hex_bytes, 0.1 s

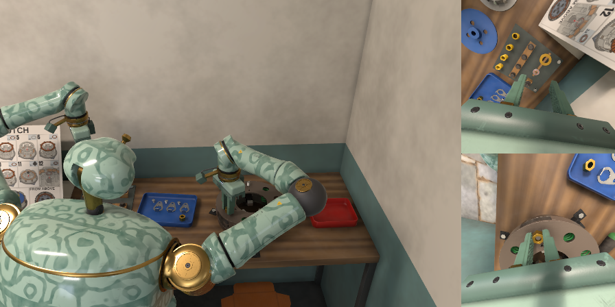R 7 877 1032, 0 100 0, -52 0 85, 18. L -460 791 1183, 0 100 1, -45 0 89, 44. Base. Camera 991, 1 55 84, 100 -2 0

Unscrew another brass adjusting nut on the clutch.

80A8087FE8137F057EFF98008008008008008009A0800800800
